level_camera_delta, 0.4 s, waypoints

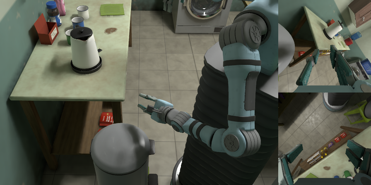R 191 653 1311, 0 100 0, -67 0 -74, 120. L 22 821 782, -58 32 75, 34 -73 59, 34. Camera 1779, 0 70 71, 100 0 0

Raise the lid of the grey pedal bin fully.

R500500500500500500500 L561541435523454492500
